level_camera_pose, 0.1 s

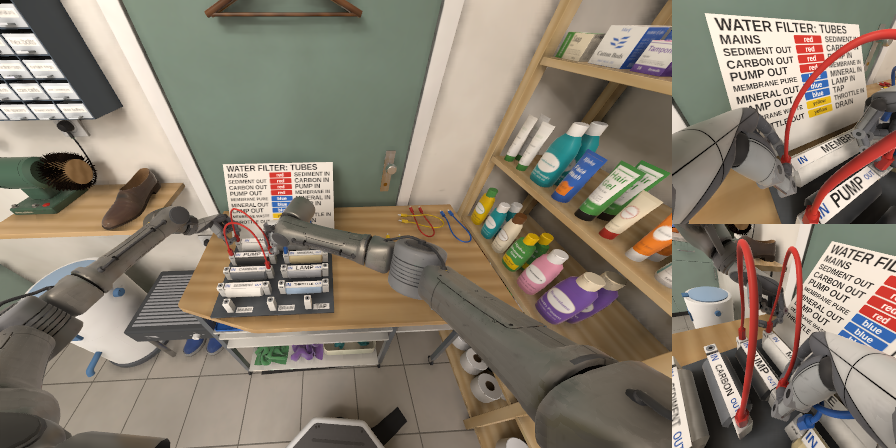R -231 606 514, -25 94 -24, -59 5 81, 1, tips 18 37 122, 19 61 123, 7 48 69, -11 47 61. L -368 609 573, 56 82 -8, -13 -1 -99, 2, tips 18 -37 121, 20 -61 123, 7 -48 68, -11 -47 60. Base. Head 3 43. Camera 1536, 0 69 73, 100 0 0
R442652378475594476441505581001t500500500i500500500m500500500r500500500 L408652393556582492487499401002t500500500i500500500m500500500r500500500 B500500500 E500500

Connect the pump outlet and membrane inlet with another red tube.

R442654379475594475441506581000t503527488i505475484m500501498 L408655393556582491487499401000t503473489i504525484r500501500
